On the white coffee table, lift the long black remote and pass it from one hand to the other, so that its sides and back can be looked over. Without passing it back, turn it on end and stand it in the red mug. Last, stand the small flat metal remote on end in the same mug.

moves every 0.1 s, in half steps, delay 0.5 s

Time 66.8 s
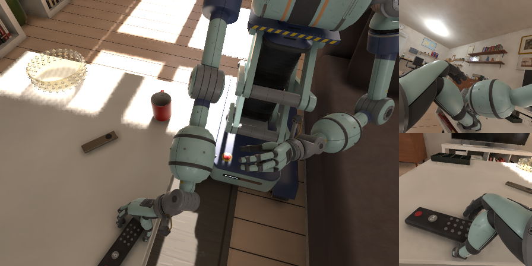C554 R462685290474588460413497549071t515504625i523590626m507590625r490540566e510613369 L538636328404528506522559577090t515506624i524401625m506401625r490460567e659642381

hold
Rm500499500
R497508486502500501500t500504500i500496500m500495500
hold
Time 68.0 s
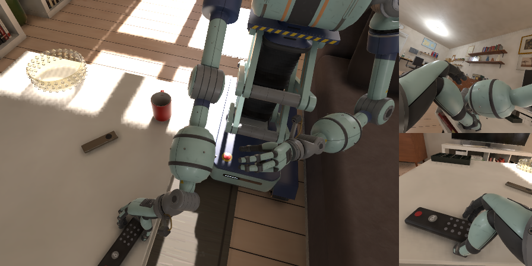C554 R462685290474588460413497549058t515510625i523583626m506582625r490540566e510612368 L538636328404528506522559577090t515506624i524401625m506401625r490460567e659642381

Rt500503500i500498500m500499500
Rt500513498i500495499m500495498r500500498
Rt501523496i499491498m500490497r500500497
Rt502525495i499488498m500488497
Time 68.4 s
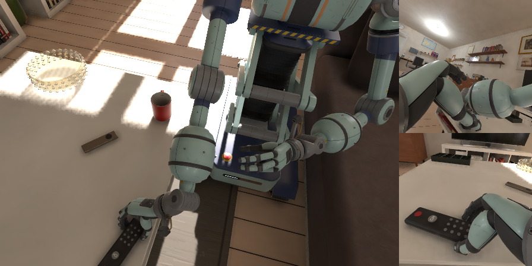C554 R462685290474588460413497549050t515513625i523578626m506577625r490540566e510612368 L538636328404528506522559577090t515506624i524401625m506401625r490460567e659642381

Rt502525495i499486498m500487497r500500497
Rr500500497
Rm499487497
Rr500501497
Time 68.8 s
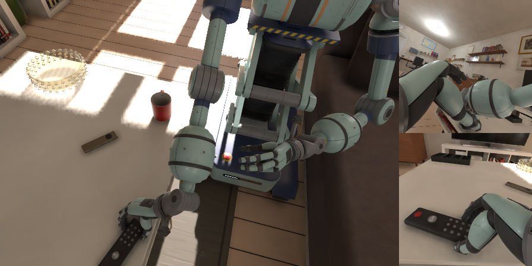C554 R462685290474588460413497549047t515515624i524577625m506577625r490540564e510612368 L538636328404528506522559577090t515506624i524401625m506401625r490460567e659642381

hold
hold
Rt502526495r500501498
hold
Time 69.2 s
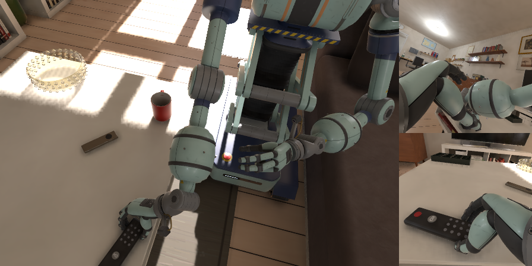C554 R462685290474588460413497549046t515515624i524576626m507576625r490540560e510612368 L538636328404528506522559577090t515506624i524401625m506401625r490460567e659642381

hold
R498494484500496504500r500501499 Lt500497500i500503500m501503500
R499478487501490509500 Lt500495500i500505500m501505500
R500458496498484514500 Lt500495500i500505500m500505500
R502444505497478518500 L498500499t500495501r500500499
R503440519495474522500 L486496497497502497500t499500500m500501500
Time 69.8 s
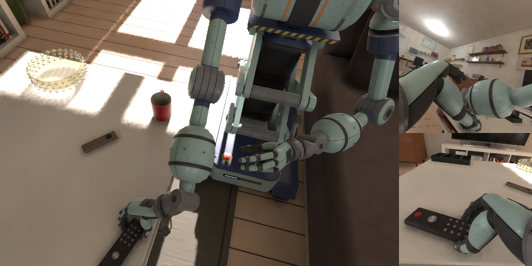C554 R462685290474588460413497549046t515515624i524576626m506576625r490542557e510612368 L538636328404528506522559577090t515506624i524401625m506401625r490460567e659642381

R501440529495474524500e464572604 L468492493492504493500t500494500i499503500m500503500
R500446543495472524500e451562610 L444488488484506487500t500485500i499507501m500507500r500500497
R501450555495470524500e445552618 L424482486479508483500t500501500i500499500m500499500r500500499
R501450561494470526500e444542620 L408478482474510479500i500497500m500497500r500500501
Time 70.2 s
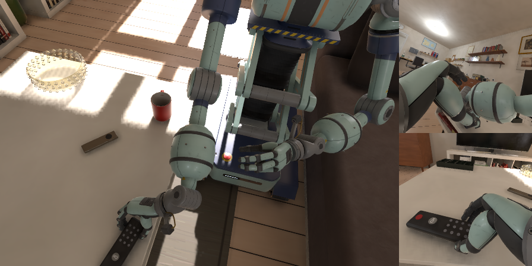C554 R462677290471586458409490541046t515515624i524576626m506576625r490543556e508626380 L538636328404528506522559578079t515501625i524406625m506406625r490460567e659642381

R498448562492470525500e442526617 L402478481473510476500t500509499
R498450564493470523500e437514617 L399478482473510476500
R498450564495470524500e434500614 L399476482473512476500
R499450565495470524500e433488611 L399476482471512475500
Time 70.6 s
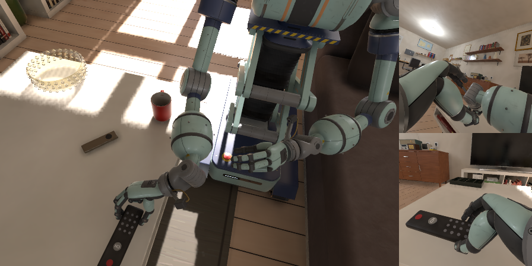C554 R462665298466579449406475523046t515515624i524576626m506576625r490543556e499638400 L530634327406535506528564571065t515491625i523411626m506411625r490460564e653638369

R498450564494470526500e431474610 L400476481471510475500
R498452564494470526500e429462609 L403480484473510476500
R496452563495470524500 L409480484477510478500
R497452561495472522500 L428484486481508484500
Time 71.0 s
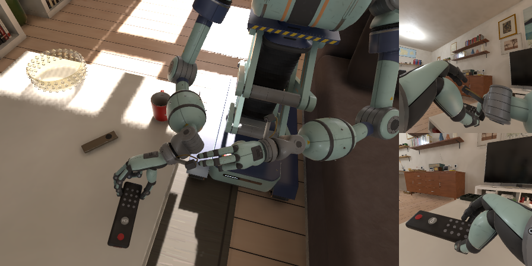C554 R461654312465571439409458504046t515515624i524576626m506576625r490543556e487641423 L509629323414551505545571555078t515500624i523407626m506407625r490460566e636624349

R496456557494474519500 L450488490486504488500
R497466544496480516500 L474496494492502493500
R497476529497486512500e464448552 L489498495
R498488514497492507500e476464531
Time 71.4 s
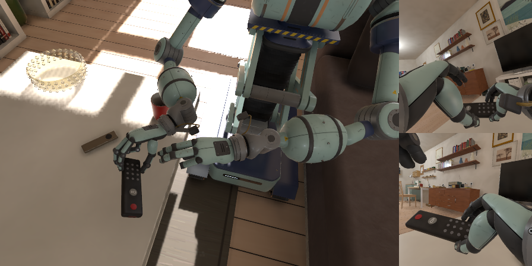C554 R461643326467562429420442486046t515515624i524576626m506576625r490543556e472634444 L488625319424565499561571536078t515500624i523407626m506407625r490460566e616603337

Re490482520
R498500499t504526495
hold
hold
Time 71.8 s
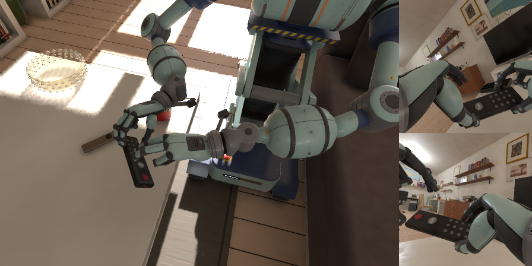C554 R461634337472556422432431475046t514515624i524576626m506576625r490543556e462622458 L479623318430571496567569527078t515500624i523407626m506407625r490460566e608595336

hold
hold
R500500500
hold
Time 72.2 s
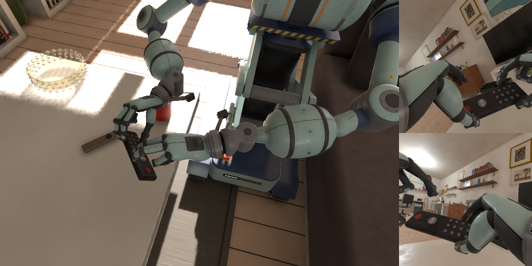C554 R460632338473554420434429474046t515514624i524576626m506576625r490543556e461621459 L479623318430571496567569528078t515500624i523407626m506407625r490460566e608595336

R500500500
hold
hold
L488514497502504501500t500496500i500501500m500502500
L480528496504508502500t500495500i500504500m500505500
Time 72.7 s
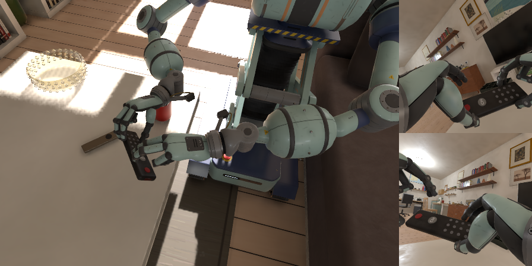C554 R461632339473554420434429474046t515514624i524576626m506576625r490543556e461621459 L479623318430571496567569528078t515500624i523407626m506407625r490460566e608595336

L474538496504508502500
L472536495504508502500i500504500
L471530497t500493500i500501500m500502500
L477522497t500499500i500501500m500501500
L486514497t500501500
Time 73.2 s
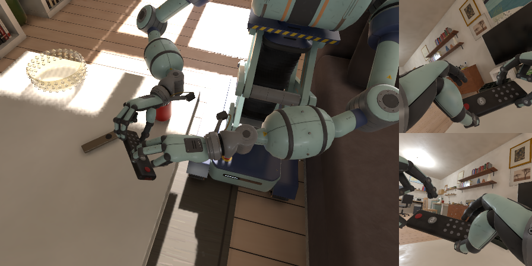C554 R461632339473554420434429474046t515514624i524576626m506576625r490543556e461621459 L478626318429570499568569527073t515497624i523408626m506409625r490460566e605597338

Lm500499500
hold
hold
Lt500496500i500502500m500504500
